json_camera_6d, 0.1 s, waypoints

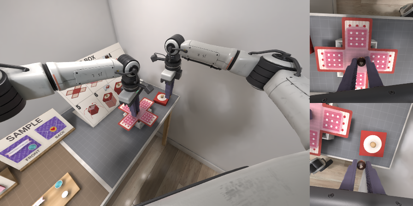R 76 -47 614, 0 67 75, 48 -66 58, 23. L -98 46 570, -3 66 75, -38 69 -62, 23. Base. Head -16 48. Camera 524, 0 -67 -74
{"right": {"position": [0.076, -0.047, 0.614], "rotation": [-0.879, -0.355, 0.319, 0.477, -0.657, 0.584], "gripper": 0.023}, "left": {"position": [-0.098, 0.046, 0.570], "rotation": [0.924, 0.305, -0.228, -0.380, 0.686, -0.620], "gripper": 0.023}, "base": [0.000, 0.000, 0.000], "head": [-0.279, 0.839]}

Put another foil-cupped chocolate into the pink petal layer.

{"right": {"position": [0.075, -0.047, 0.614], "rotation": [-0.873, -0.363, 0.326, 0.488, -0.653, 0.579], "gripper": 0.020}, "left": {"position": [-0.098, 0.046, 0.571], "rotation": [0.928, 0.299, -0.221, -0.371, 0.690, -0.622], "gripper": 0.033}, "base": [0.000, 0.000, -0.001], "head": [-0.268, 0.838]}
